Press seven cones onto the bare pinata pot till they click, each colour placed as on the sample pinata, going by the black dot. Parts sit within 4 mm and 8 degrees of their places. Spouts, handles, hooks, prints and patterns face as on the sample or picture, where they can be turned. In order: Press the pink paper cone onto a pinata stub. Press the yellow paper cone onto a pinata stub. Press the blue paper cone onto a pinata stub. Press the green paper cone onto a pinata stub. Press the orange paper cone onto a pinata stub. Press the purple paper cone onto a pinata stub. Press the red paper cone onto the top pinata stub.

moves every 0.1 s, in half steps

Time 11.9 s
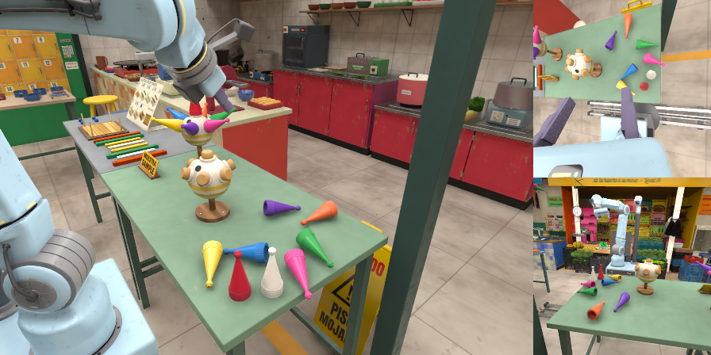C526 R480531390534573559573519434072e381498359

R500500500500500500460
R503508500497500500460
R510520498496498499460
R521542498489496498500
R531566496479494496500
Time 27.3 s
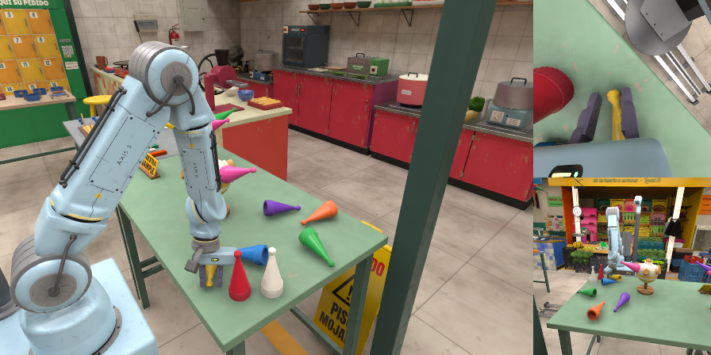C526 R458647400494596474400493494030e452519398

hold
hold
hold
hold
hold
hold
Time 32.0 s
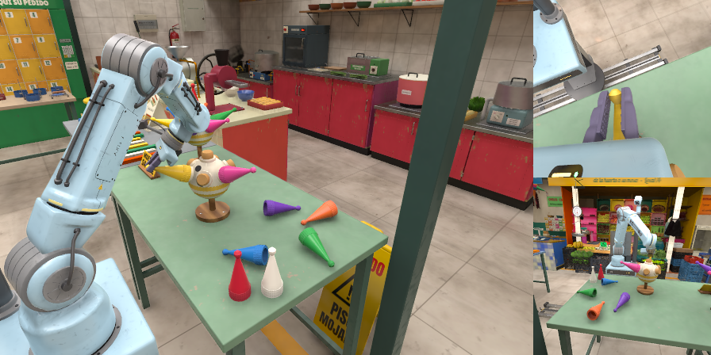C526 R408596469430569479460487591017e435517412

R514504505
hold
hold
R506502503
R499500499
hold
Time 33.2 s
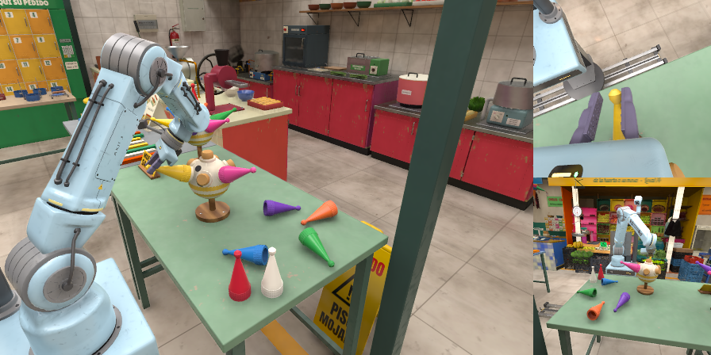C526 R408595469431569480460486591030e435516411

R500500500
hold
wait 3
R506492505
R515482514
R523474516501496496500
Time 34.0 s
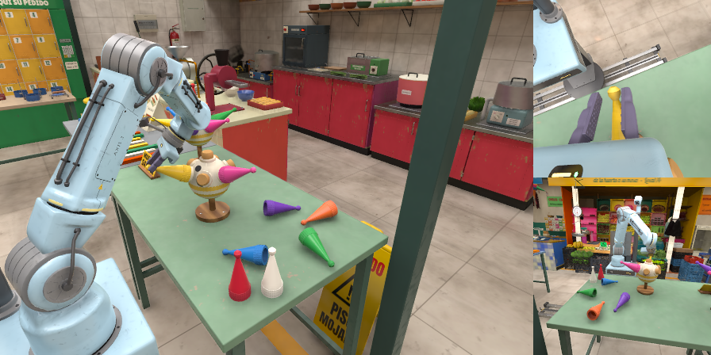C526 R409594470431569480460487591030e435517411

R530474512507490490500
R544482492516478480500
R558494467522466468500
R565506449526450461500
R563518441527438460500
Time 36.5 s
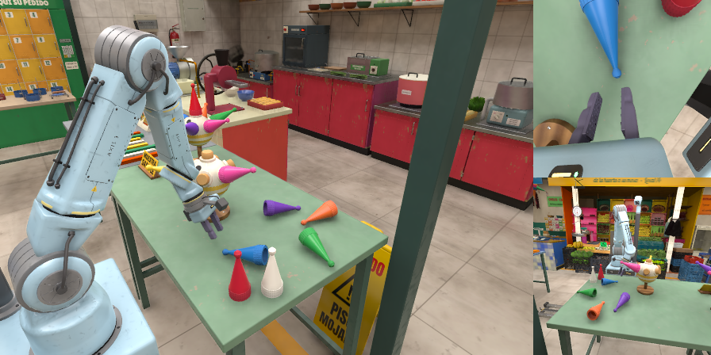C526 R461632431541590487467501405030e437513402

R506512497
R513528495
R521546492
R525556491
R521550492
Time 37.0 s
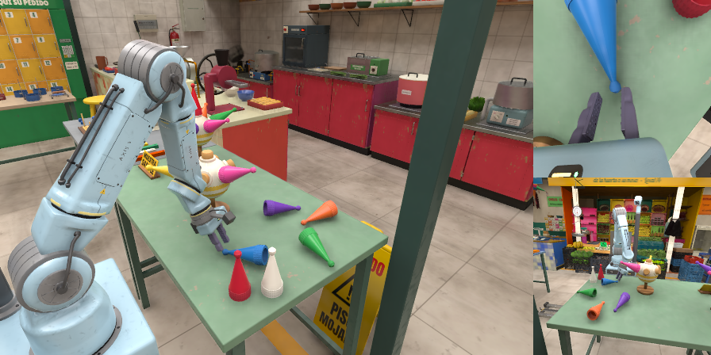C526 R466643429541590486467500406030e444519408

R515536495
R511524497
R507514498
R503506500
R500502500
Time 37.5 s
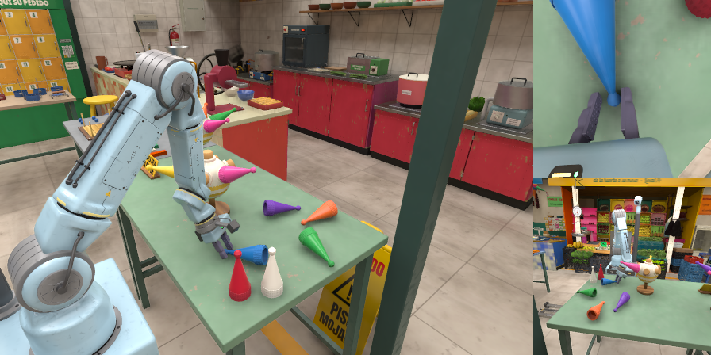C526 R468647428541590487467501405029e448523411

hold
hold
R500502500500500500470
hold
hold
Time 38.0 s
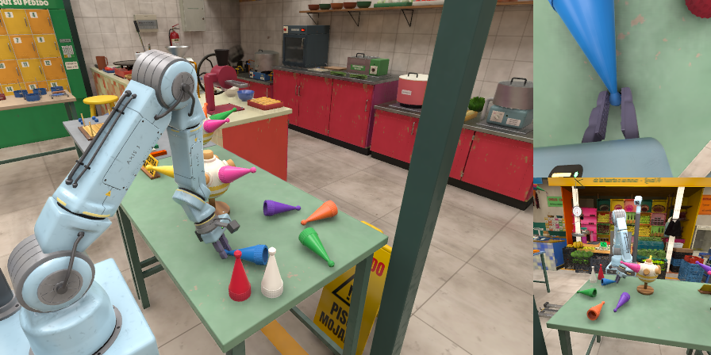C526 R468647428541590487467501405017e448523411

hold
hold
hold
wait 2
R497488500e498490487
R492470503501500501500
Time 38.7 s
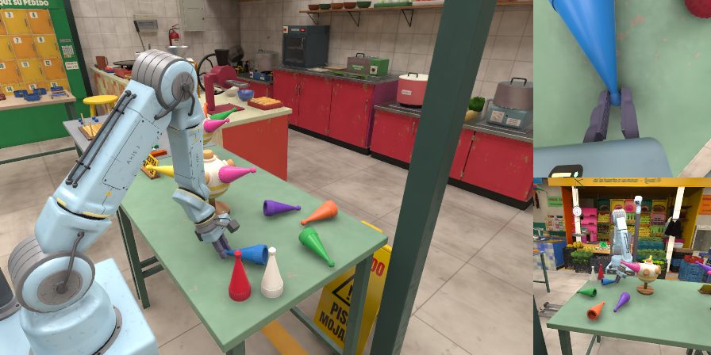C526 R468646428541590487467501405016e448523410

R476444511510500501500
R462422520520500499500
R449404531531502499500
R440396543540504502500
R435394554544504503500
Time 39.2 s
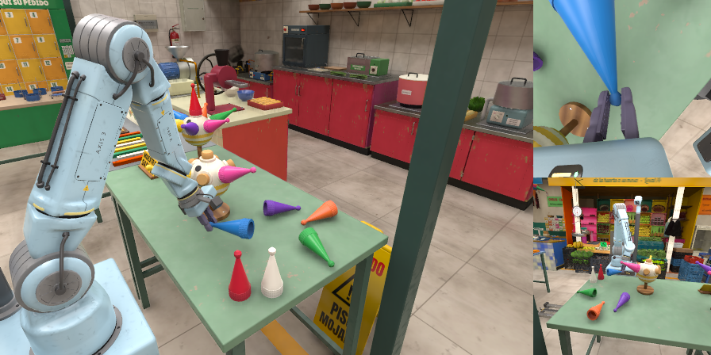C526 R457624435541591507466522408016e430506393

R434398561543504504500
R434404567537506507500
R431408573533508512500
R432414578529510513500
R433422583522510515500
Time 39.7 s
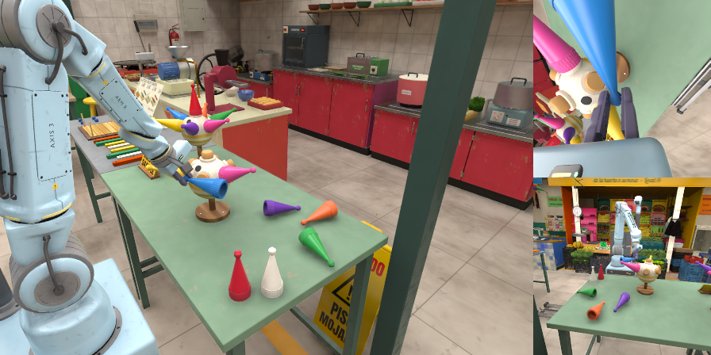C526 R438598454536587535458548423016e410498377

R431428588516510515500
R429434596513512515500
R431448600509512517500
R431458605506510517500
R435474609506510514500
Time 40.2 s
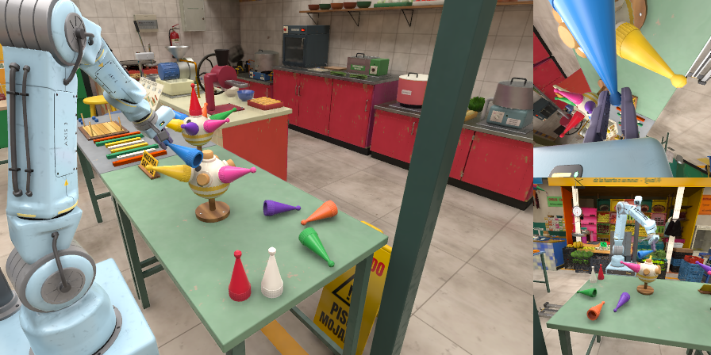C526 R419581481526587541443549434016e413501387

R440490614505510513500
R444514618506510511500
R452534612505508510500
R467550590503506506500e509554596
R485558566503504503500
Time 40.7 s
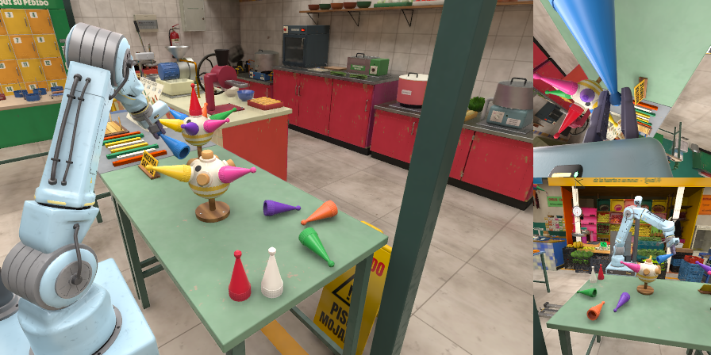C526 R405586510521588542433545441016e417514415

R500548538
R506532517
R510518501
R508510497
R506504497
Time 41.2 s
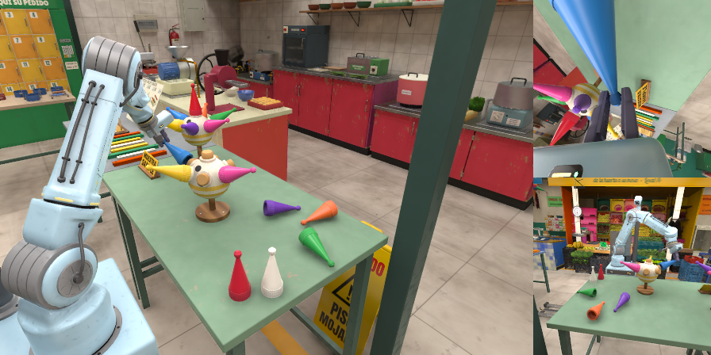C526 R406594515521588543432545442016e418518422

hold
hold
hold
R501500499
hold
R506502497
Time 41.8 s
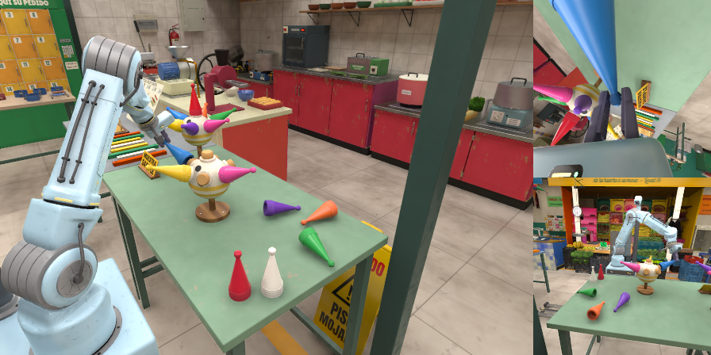C526 R407595515521588543432545442016e419518422

R508504494
R511506491
R511506491
R514506491
R517508491
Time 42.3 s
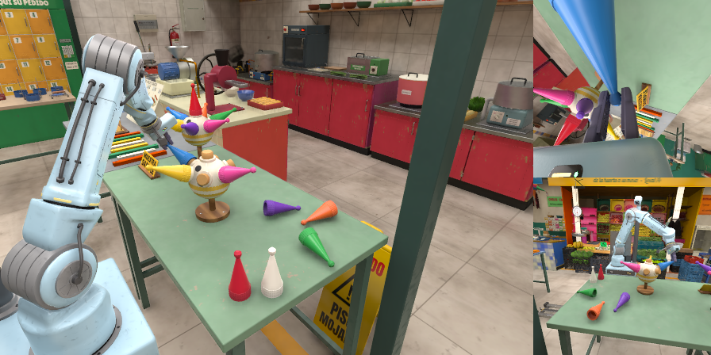C526 R410596513521588543433545442016e420517420

R515508490500500500500
R511506491
R510506493
R511506494
R513508495
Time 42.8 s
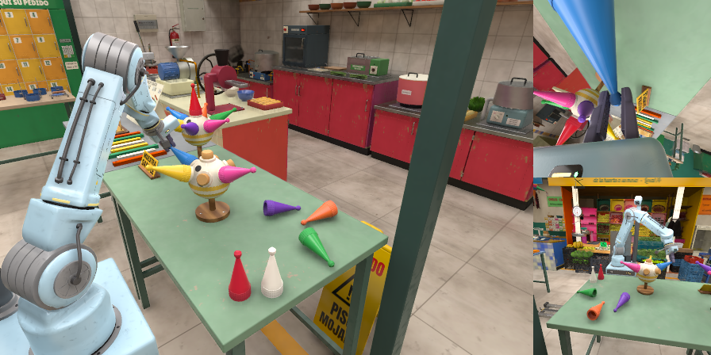C526 R412597511521587544433546441017e421517419

hold
hold
R503502497
R497498500
hold
R497498500
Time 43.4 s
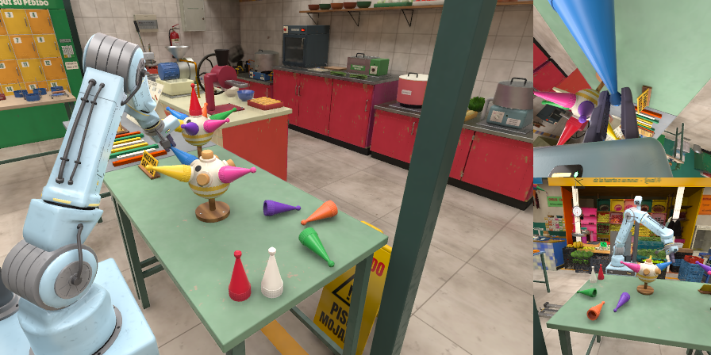C526 R412597511521587544433546441016e421517419

hold
hold
R499498499500500500513
R500500500
R500500500
hold
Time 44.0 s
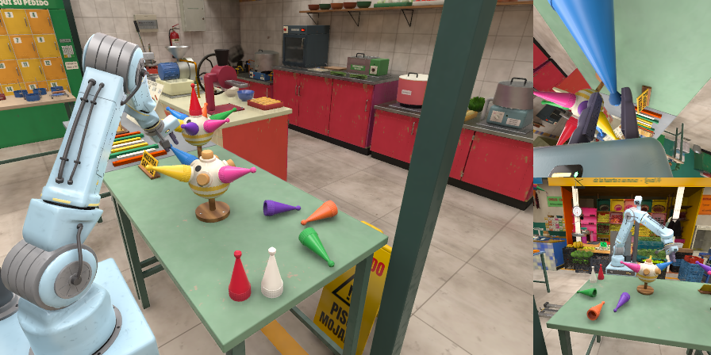C526 R412597511521587544433546441030e421517419

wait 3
R496492493
R491482483
R488474472
R493472463
R515474446500502503500
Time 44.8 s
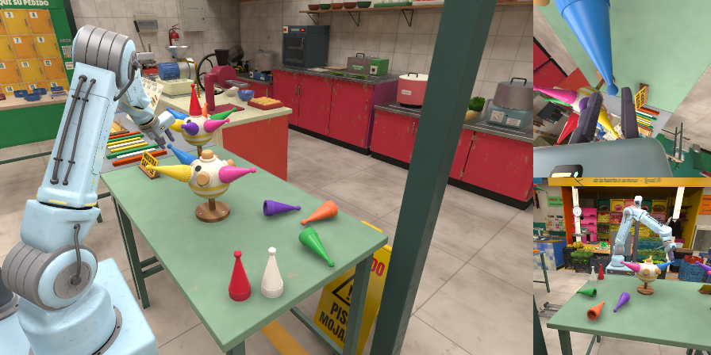C526 R410592506521587544433546442030e419512413

R540478428502504504500
R565484413502506504500
R579492407502506504500
R588500410501508501500
R595504411500508497500
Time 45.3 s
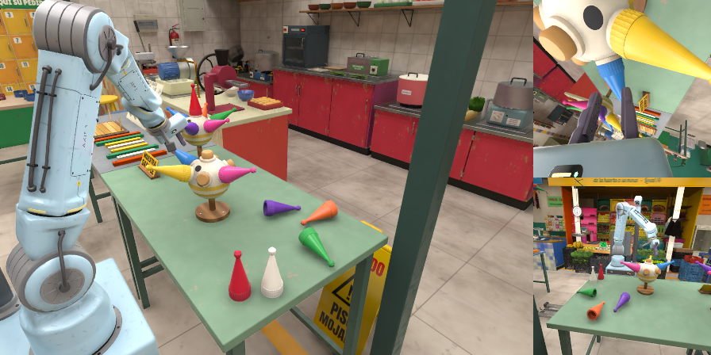C526 R428589483521587544429545446030e420503391

R595510414498510496500
R598514416498512493500
R602516418495514490500
R601518422495514490500
R602520423495514490500
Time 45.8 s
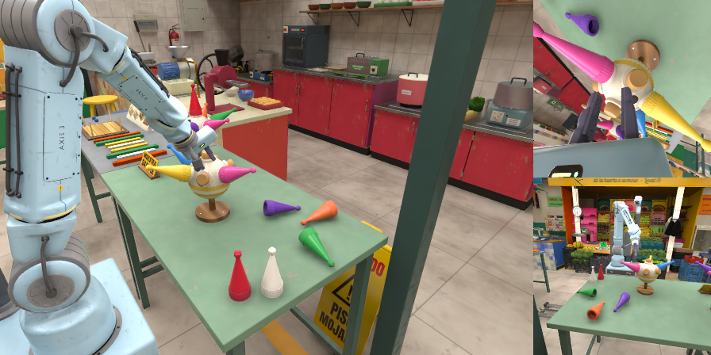C526 R455593460532586539426549453030e418499378

R601522425495514490500
R601526428496514493500
R604528428497514497500e544508489
R603532429500512503500e562514481
R600532432500510508500e573520472
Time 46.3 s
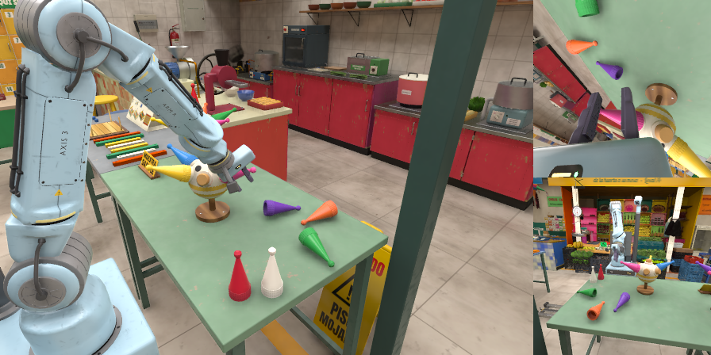C526 R483600439540586532423550462030e427501375

R596532439500508514500e582526465
R590532445503506517500e588530456
R590536445506504522500e596540445
R592540446507502528500
R593544448508502532500
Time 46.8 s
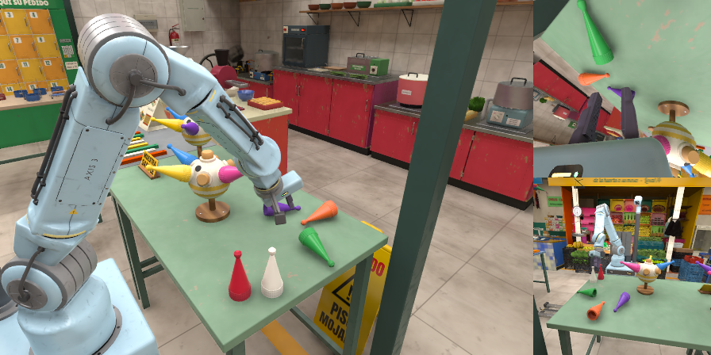C526 R508610423524591533412535467030e453512360

R596548448511500535500e614592420
R596550453511498535500
R592554460511498532500
R580554468508500524500
R562550481505500513500
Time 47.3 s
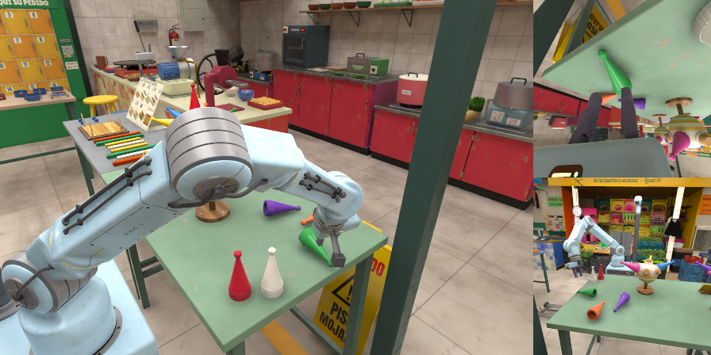C526 R534624411496591542405510469030e480539344

R538538495
R521528501
R510516504
R503510503
hold
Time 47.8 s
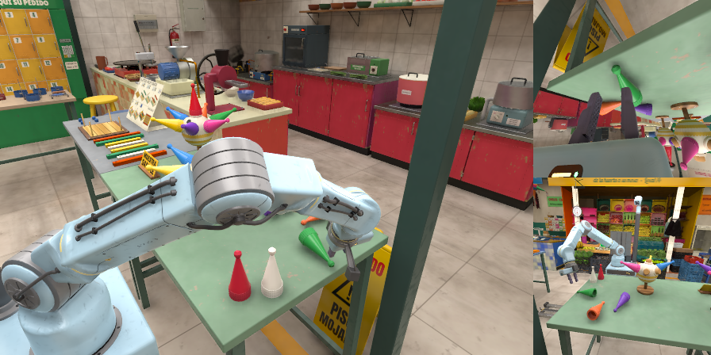C526 R540631410495590543405509469030e486546345

R500502500
hold
hold
R499502501
R499512507
R498526514
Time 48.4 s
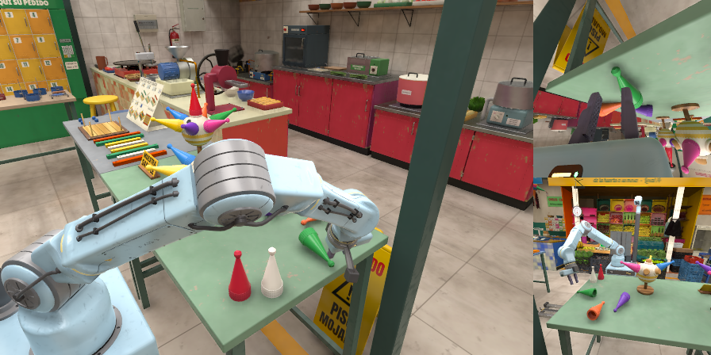C526 R539633411495590543405509469030e486547346

R496544521499498499500
R495556528
R495552526
R496540519
R499524510
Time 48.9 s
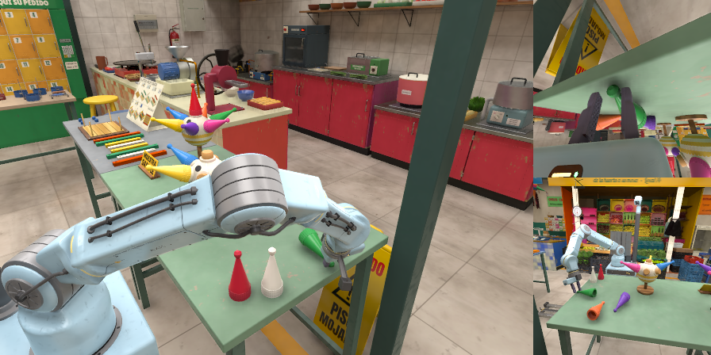C526 R538646417495591542406509468030e491554350

R499514507
R499506504
hold
hold
R500500500500500500470
hold
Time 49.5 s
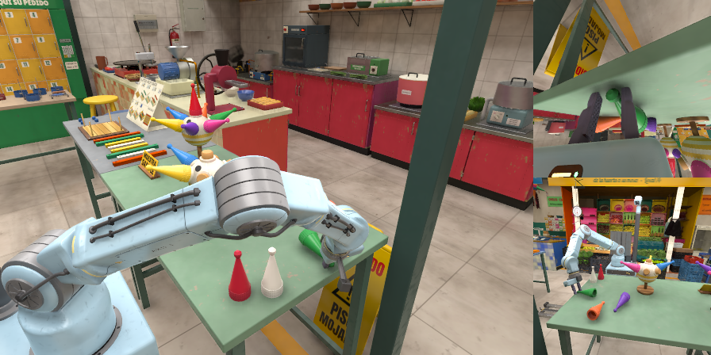C526 R538647418495591542406509468029e491555351

hold
hold
hold
hold
hold
hold
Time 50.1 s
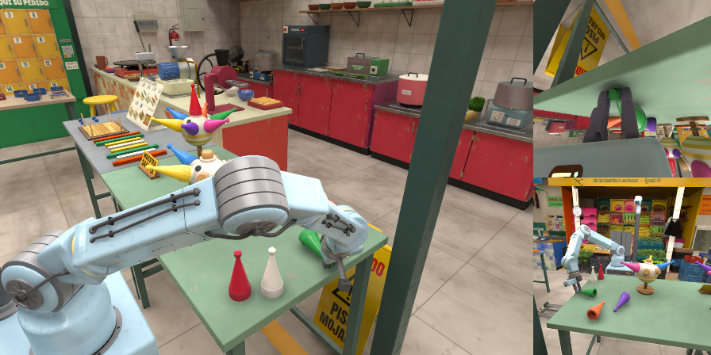C526 R538647418495591542406509468017e491555351

R497488506
R495474514500498497500
R490458537501492487500
R483448559502484474500
R476438581500472459500
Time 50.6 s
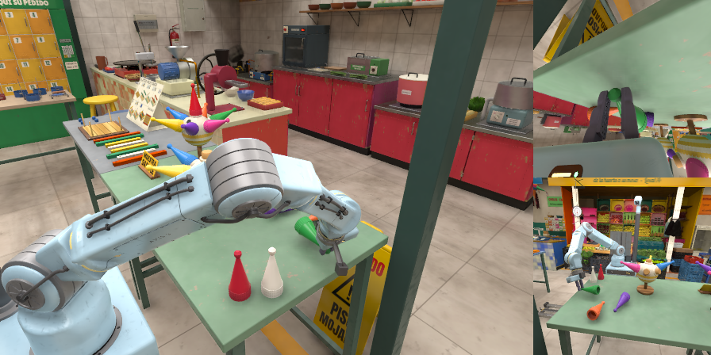C526 R536639426501590543409519463017e488548355

R470434599500462448500
R468434607498454443500
R466436606497448445500
R462438607493442449500
R459438610490436455500
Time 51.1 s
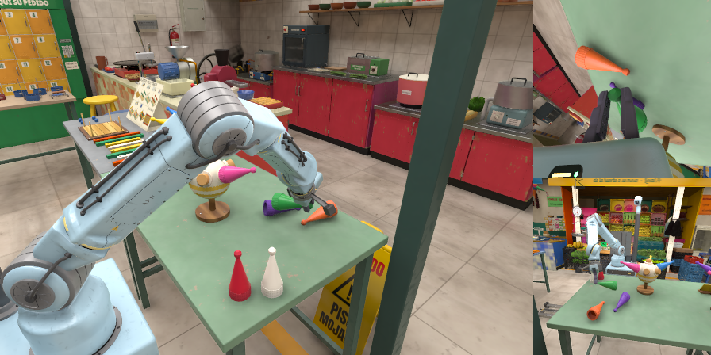C526 R527621454526585547454553429017e476532375

R458440609488434466500
R457442607488434475500
R452446609491432486500
R448446608493432496500
R445448605494436503500
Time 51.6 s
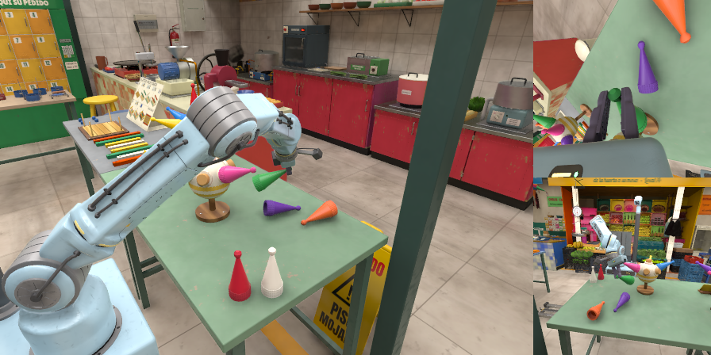C526 R515605484511585551518549415017e478539386

R442448605497442509500
R445458591499454510500
R451468572500468508500
R460478548500484506500
R471490528500494503500
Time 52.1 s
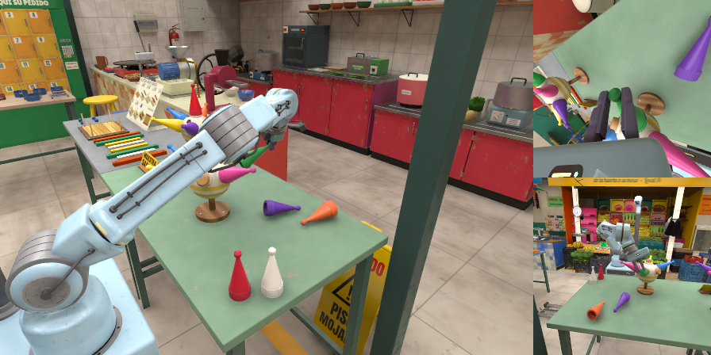C526 R501594507486586549544550426017e477550406

R481498512
R489502503
R493502499
hold
hold
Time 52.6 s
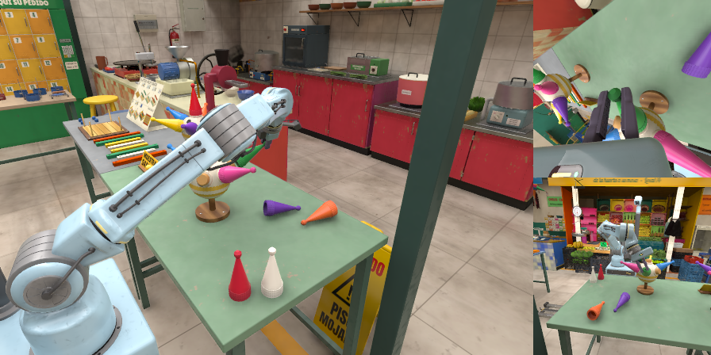C526 R497594508486586550545550426017e477549407

hold
R500500497
R498502496500502500500
R496504496
R491504495
R489504495
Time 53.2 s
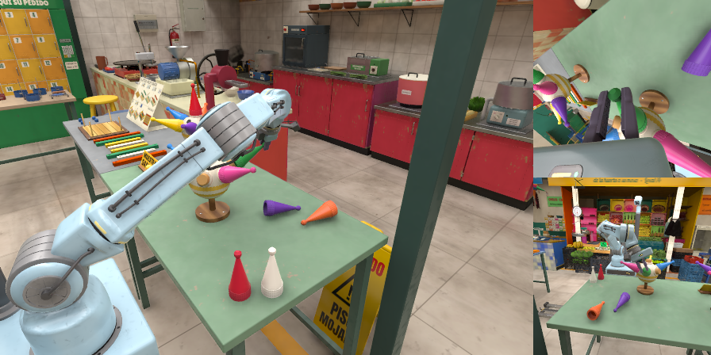C526 R496595507486586550544550426017e477548405

R486506492
R483508492
R484506493
R486506495
R487506493
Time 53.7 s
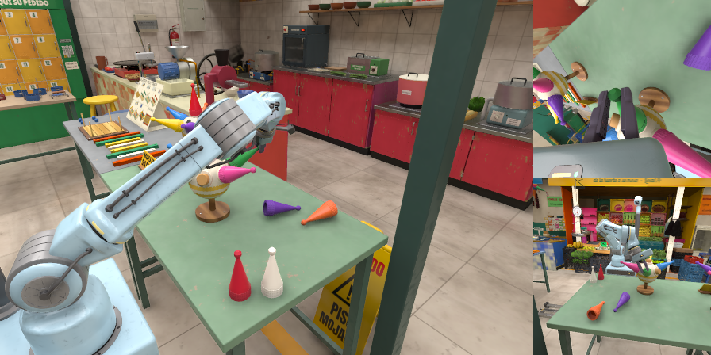C526 R492597505486586550544550426017e477546402

R487506493
R489506495
hold
hold
R497502497
R503500500
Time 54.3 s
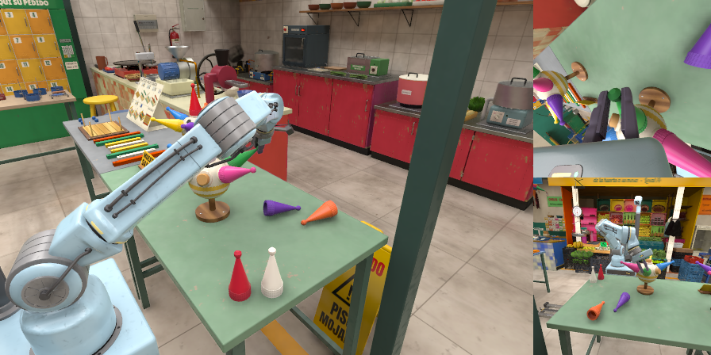C526 R491597505487585550544551426017e477545401

R504500501
hold
hold
R503500500500500500513
hold
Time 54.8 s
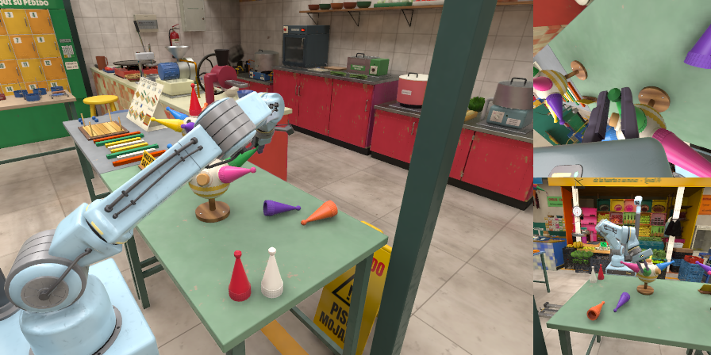C526 R492597505486585550544551426021e477546402

R501500499
hold
hold
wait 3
R504492490
R509482478
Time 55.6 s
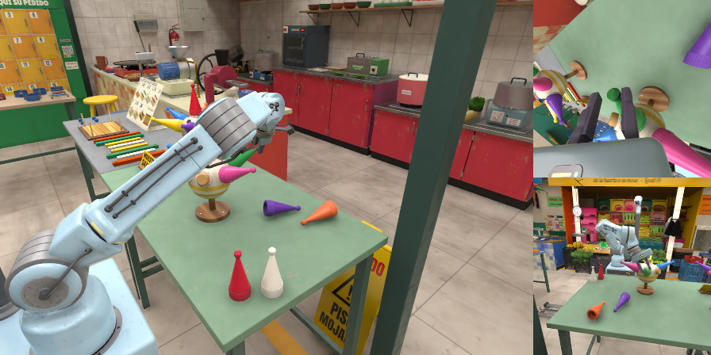C526 R492597504486586550544550426030e477545401

R519476463
R528482452
R542508444499502499500
R558536439500502492500
R567558437498506470500
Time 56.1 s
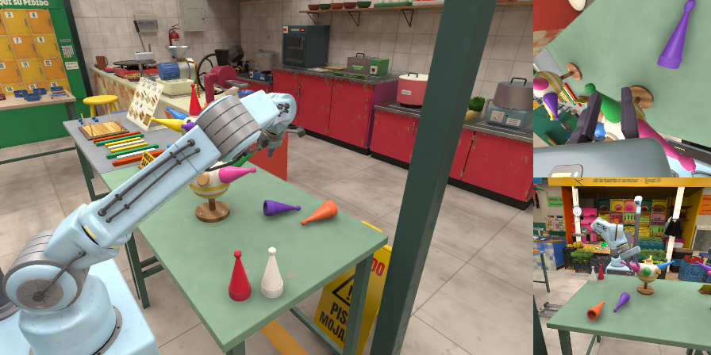C526 R502597491489586550545549425030e480542389

R569568436491512451500
R567578429478512444500e467456500
R570588420466512452500
R563588422459510470500
R549578428460506487500
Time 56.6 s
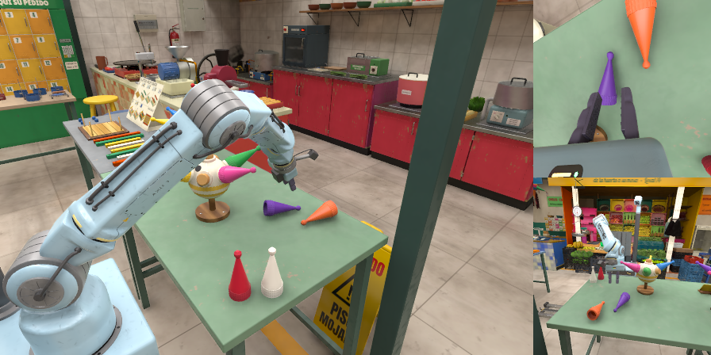C526 R520618471529592528551510414030e475536390

R535566448474504498500
R522550468
R511534486
R507520496
hold
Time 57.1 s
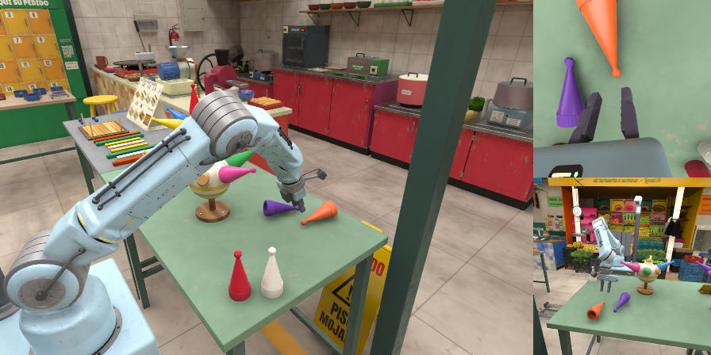C526 R526631463530594517549500413030e478541392

R500504500
R500502500
hold
hold
R503512503
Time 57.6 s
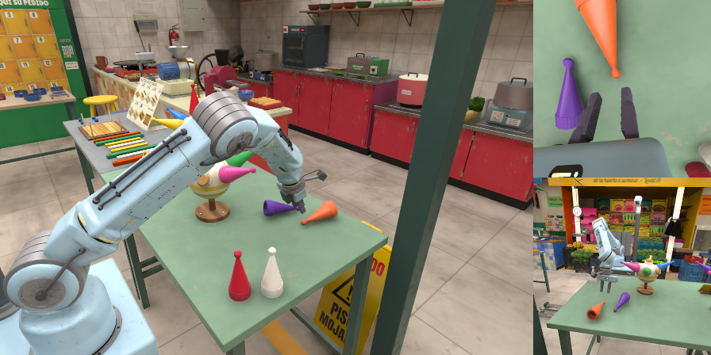C526 R526631463530594517549500413030e478541392

R509528505
R516548509499498499500
R519558512
R514552511
R513538507
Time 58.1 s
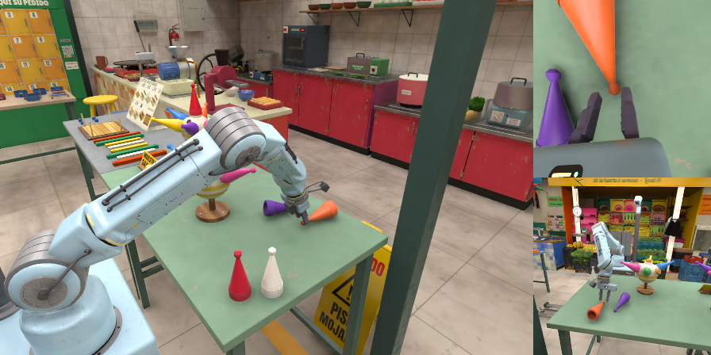C526 R529643465531594516550499413030e482550397

R506524505
R504516504
hold
R501502499
hold
hold
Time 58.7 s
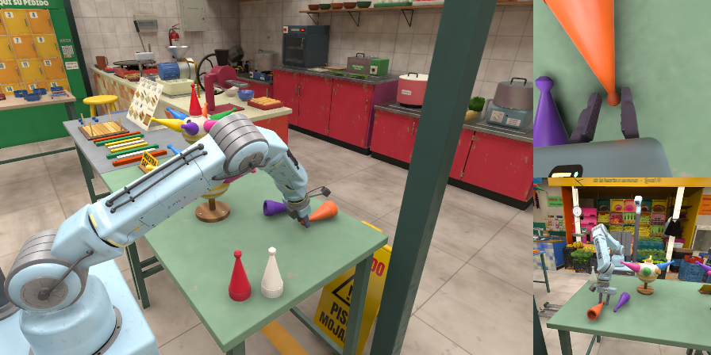C526 R531647466531594517550499413030e483553398

hold
R500500500500500500470
hold
hold
hold
hold
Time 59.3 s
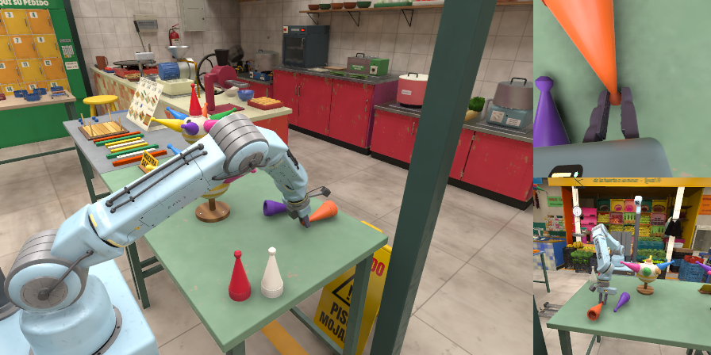C526 R531647466531594517550499413017e483553398

hold
hold
hold
R499488504
R496470507501502499500
R488448516504510498500
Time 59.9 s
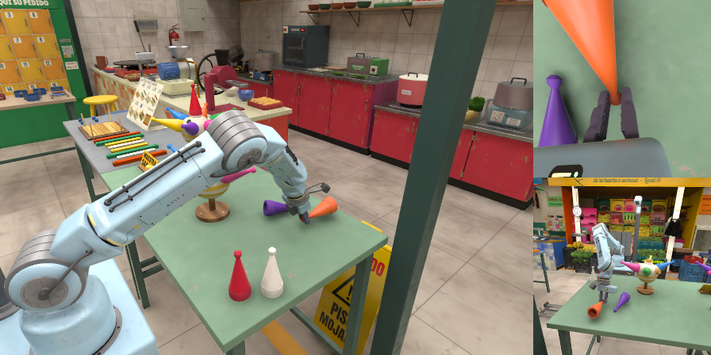C526 R530643467531593517548500412016e482551398

R480428528510518498500e475458501
R470408541517528497500e463448504
R462396549524538498500e449438510
R454396555528546502500
R451398555531550505500
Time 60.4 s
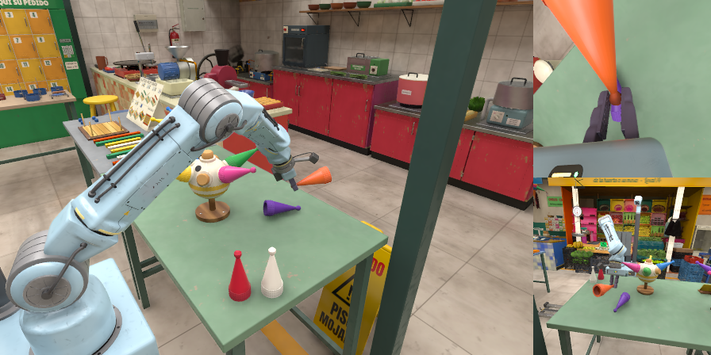C526 R520616479539589524516519403016e470536401

R447404557533554509500
R441406560537558513500
R435410563537558516500
R433416563536560520500
R427424566535562524500
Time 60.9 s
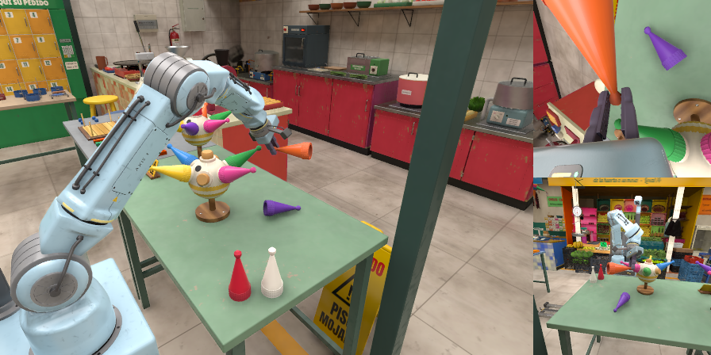C526 R503592496541585532460548422016e455525406

R423428570533564526500
R417438570531564526500
R413448575526564525500e449508554
R412462576522562521500
R410478578517560516500
